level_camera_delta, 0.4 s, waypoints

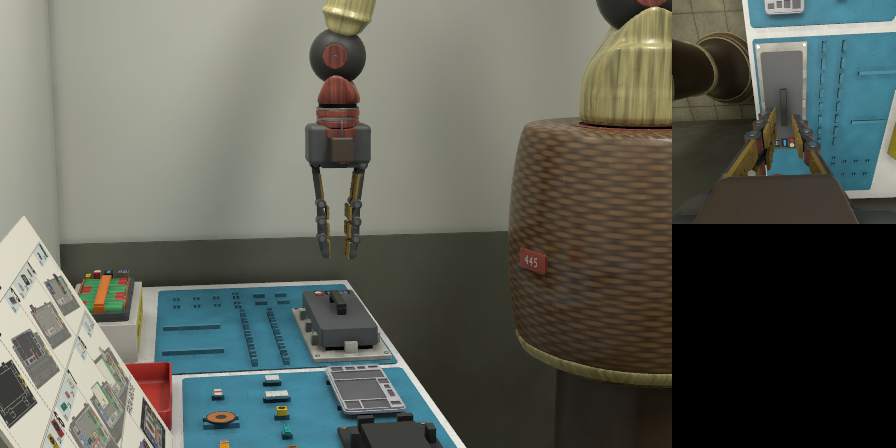R 3 304 1464, 0 100 0, -99 0 -16, 24. Base. Camera 1270, 0 18 98, 100 0 0

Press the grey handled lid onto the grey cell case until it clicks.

R500460500500500499500 B500500500
